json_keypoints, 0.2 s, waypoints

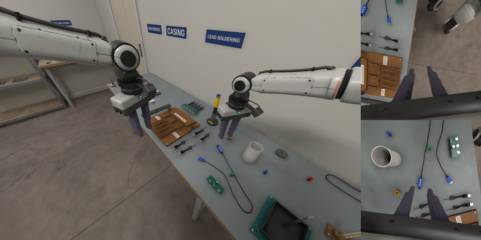R 538 -215 129, -1 0 -100, -25 97 0, 36. L 480 140 225, 0 0 -100, -85 52 0, 36. Base. Head 0 41. Camera 154 0 560, 75 0 -66, 0 -100 0
{"right": {"points": [538.3, -214.8, 249.0, 544.4, -242.0, 129.0, 530.7, -188.0, 129.0]}, "left": {"points": [480.2, 139.3, 345.2, 456.6, 154.5, 225.2, 504.0, 125.3, 225.1]}, "base": [0.0, 0.0, 0.000], "head": [0.000, 0.720]}

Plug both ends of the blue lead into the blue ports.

{"right": {"points": [543.2, -216.1, 206.7, 550.1, -243.3, 86.7, 536.4, -189.3, 86.6]}, "left": {"points": [479.3, 140.2, 346.6, 456.0, 155.0, 226.5, 503.1, 125.4, 226.7]}, "base": [-0.2, -0.1, 0.000], "head": [0.008, 0.720]}
